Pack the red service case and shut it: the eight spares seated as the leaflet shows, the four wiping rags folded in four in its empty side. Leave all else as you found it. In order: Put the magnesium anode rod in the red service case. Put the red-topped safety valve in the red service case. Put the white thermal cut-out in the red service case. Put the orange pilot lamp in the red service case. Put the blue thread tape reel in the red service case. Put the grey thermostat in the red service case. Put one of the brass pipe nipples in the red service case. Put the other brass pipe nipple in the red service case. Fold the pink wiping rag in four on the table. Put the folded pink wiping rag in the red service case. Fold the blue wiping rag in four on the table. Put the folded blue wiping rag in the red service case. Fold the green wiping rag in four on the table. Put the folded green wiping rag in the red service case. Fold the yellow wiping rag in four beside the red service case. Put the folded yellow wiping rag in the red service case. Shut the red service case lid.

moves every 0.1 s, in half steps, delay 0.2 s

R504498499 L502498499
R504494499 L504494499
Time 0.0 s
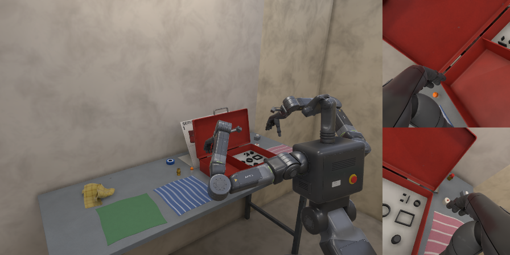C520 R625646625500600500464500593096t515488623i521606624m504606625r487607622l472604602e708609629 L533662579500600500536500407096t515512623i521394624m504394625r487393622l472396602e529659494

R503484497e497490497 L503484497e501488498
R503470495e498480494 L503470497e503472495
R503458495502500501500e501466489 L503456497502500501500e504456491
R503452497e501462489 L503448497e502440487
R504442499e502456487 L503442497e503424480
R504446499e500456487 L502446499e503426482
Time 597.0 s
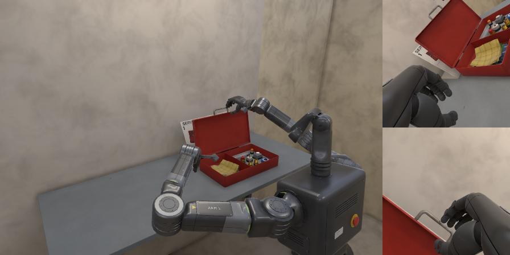C520 R558610630458569559456428553030t515524625i521569625m504569625r488570621l473572609e654635566 L505652526498593536484536408026t515474624i521433626m504433626r488432622l472430609e483630413

R499494504
hold
hold
hold
hold
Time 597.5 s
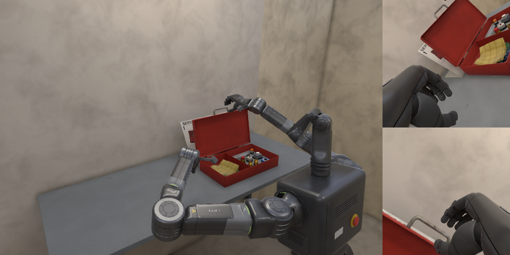C520 R556608633458566562462425555030t515524625i521569625m504569625r488570621l473572609e649636565 L503652525497592539486538409026t515474624i521433626m504433626r488432622l472430609e483631409

R504498499
R506500500 L504498501
hold
R504498501
L502498499
hold
L502498499
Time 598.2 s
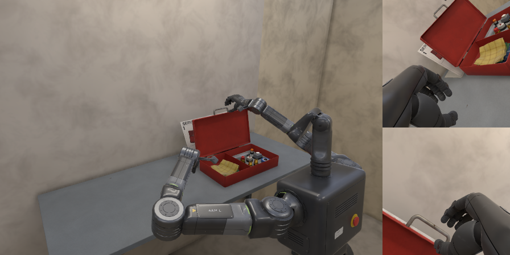C520 R557609633458566562462425555030t515524625i521569625m504569625r488570621l473572609e650636566 L503652525497592539486538409026t515474624i521433626m504433626r488432622l472430609e483631410

R500498500t500501500r500497500l500496500
R492498509t500507499i500497500m500498500
R484500517498500499500t500502500i500499500r500499500l500499500
R476500526t500504499i500498499r500499500l500499500
R471500529496498499500t500499500i500499500m500498500e461478495
R470500532496500499500m500499500 Le500496500
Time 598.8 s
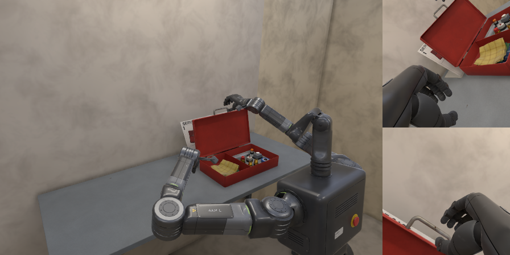C520 R554609636458567561462426555025t515528624i521568625m504568625r488567621l473570609e647635565 L503652526497592539486538409026t515474624i521433626m504433626r488432622l472430609e483631410

R473500529498500499500
R480498523498500499500
R489498514
R495496506
hold
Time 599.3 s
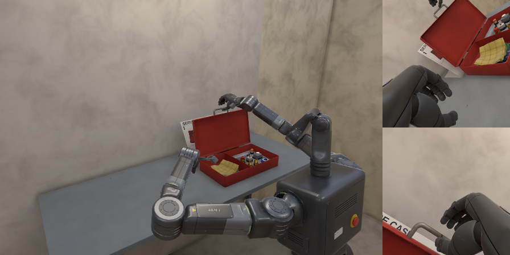C520 R547610643459570559461428557024t515528624i521567625m504566625r488567621l473569609e637630563 L503652525497592539486538409026t515474624i521433626m504433626r488432622l472430609e483630410

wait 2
R502500499
R501504504
R500506506
R498508507
R498506507
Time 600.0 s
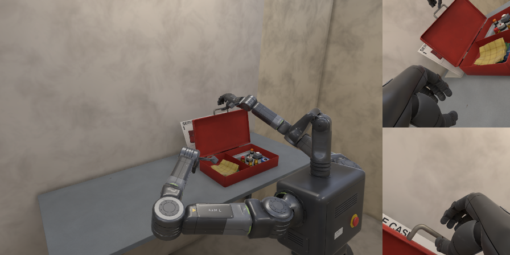C520 R547610644459570559461428557024t515528624i521567625m504566625r488567621l473569609e635629563 L503652525497592539486538409026t515474624i521433626m504433626r488432622l472430609e483630410

R498506507
R499506504
R499506504
R500506506
R498506507
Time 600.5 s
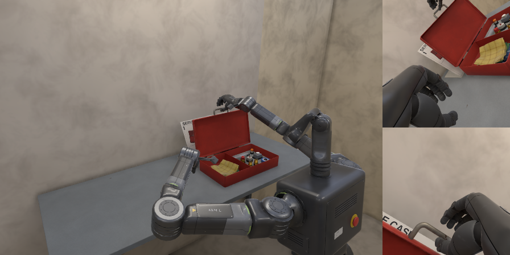C520 R546612646459570559461428558024t515528624i521567625m504566625r488567621l473569609e633630562 L503652525497592539486538409026t515474624i521433626m504433626r488432622l472430609e483630410

R498508507
R497508505
R500506506
R500504506
R499504504
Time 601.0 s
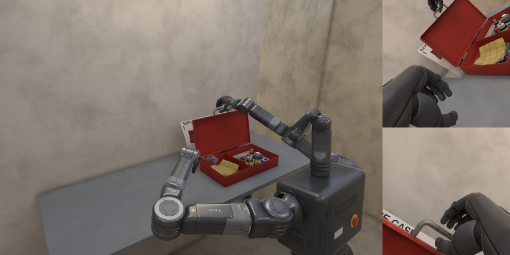C520 R544615648459570559461428557024t515528624i521567625m504566625r488567621l473569609e632630562 L503652525497592539486538409026t515474624i521433626m504433626r488432622l472430609e483630410

hold
hold
hold
Rt500502500i500497500m500496500r500497500l500497500
Rt500504500i500495500m500495500r500496500l500495500
Ri500495500m500495500r500495500
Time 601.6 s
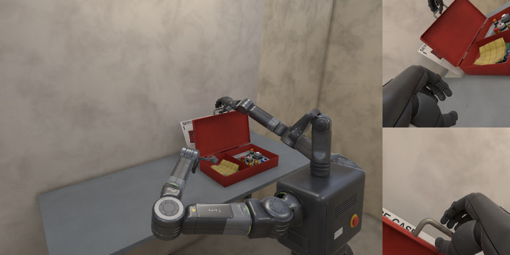C520 R544616649459570559461428557024t515528624i521567625m504566625r488567621l473569609e630630561 L503652525497592539486538409026t515474624i521433626m504433626r488432622l472430609e483630410

Rt500504500i500495500m500495500r500495500l500495500
Rt500503500i500495500m500495500r500495500l500495500
Rt500503500i500495500m500494500r500495500l500495500
Rt500504500i500495500m500494500r500495500l500495500
Ri500495500m500494500r500495500l500495500
